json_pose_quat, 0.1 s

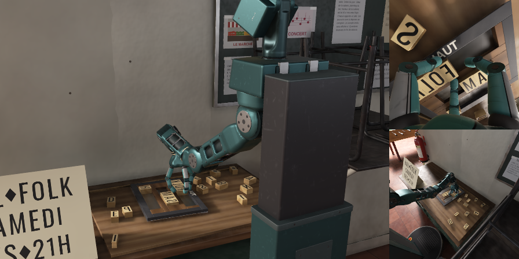R 588 -5 52, -23 4 -97, -36 92 12, 54, tips 0 -37 152, 28 16 151, -32 18 152. Base. Camera -847 669 765, 86 -43 -28, -45 -89 1
{"arm": {"position": [0.588, -0.005, 0.052], "rotation": [0.112, 0.190, -0.974, -0.042], "gripper": 0.054, "thumb": [0.000, -0.037, 0.152], "index": [0.028, 0.016, 0.151], "middle": [-0.032, 0.018, 0.152]}, "base": [0.000, 0.000, 0.000]}

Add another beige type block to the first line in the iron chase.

{"arm": {"position": [0.589, -0.005, 0.051], "gripper": 0.058, "thumb": [0.000, -0.041, 0.153], "middle": [-0.032, 0.019, 0.152]}}
